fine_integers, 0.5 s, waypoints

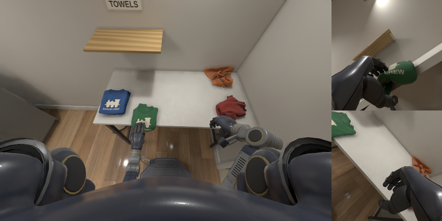R 294 -254 152, 0 0 -100, 97 25 0, 30, tips 15 24 124, 21 70 126, 4 69 125, -13 70 121, -28 72 109. L 354 145 8, 86 -6 -50, -50 4 -86, 66, tips 15 -6 124, 21 -87 125, 4 -87 125, -12 -88 122, -27 -87 110. Base. Head 0 60. Camera 98 0 695, 50 0 -87, 0 -100 0
29428,-25368,15164,-19253,-24796,-47,3049,1504,2405,12433,2138,6976,12574,398,6932,12532,-1288,6999,12124,-2755,7155,10891,35371,14550,754,-15373,16508,-9468,6614,1492,-629,12428,2059,-8745,12542,382,-8740,12526,-1241,-8765,12169,-2697,-8712,10979,0,0,0,-15,10456

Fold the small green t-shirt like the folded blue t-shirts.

29400,-25372,15174,-19260,-24804,-54,3058,1515,2415,12464,2112,7012,12555,399,6926,12535,-1263,6968,12153,-2747,7161,10888,29058,15261,1541,-15622,17039,-9227,6598,1499,-638,12430,2095,-8756,12459,388,-8797,12503,-1237,-8770,12164,-2700,-9006,10872,5,6,0,-28,10436
